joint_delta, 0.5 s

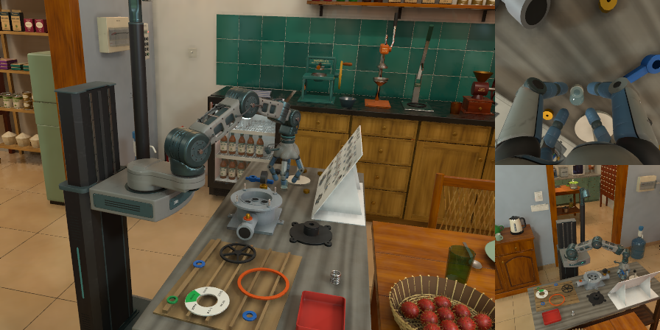R joints 7 -72 57 59 0 65 -30, 440 445 54, 0 0 -100, -10 100 0, 52, tips 0 -36 157, 37 0 157, 0 35 157, -37 0 157. Torso joints 583. Base. Camera 816 -1187 705, -30 89 -34, 94 33 3

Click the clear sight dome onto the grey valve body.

R495507515509500475499482t500510497i486500496m500487496r513500496 T498
